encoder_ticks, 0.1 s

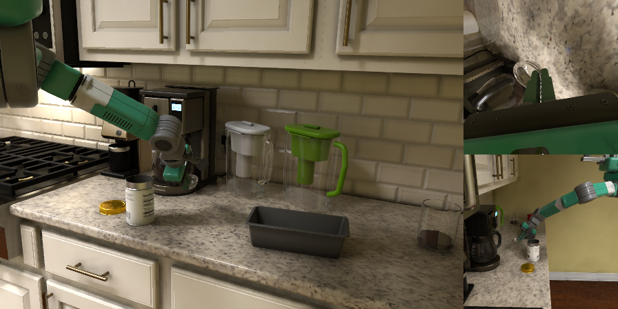R joints -51 92 119 95 137 46 5, 628 104 98, 61 13 -78, -76 -18 -63, 4. Torso joints 289. Camera -300 -469 454, 88 41 -24, 42 -91 3
1466,3094,3405,3133,3601,2575,2100,4,289

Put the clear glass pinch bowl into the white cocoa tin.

1416,3179,3382,3208,3440,2606,2154,0,289
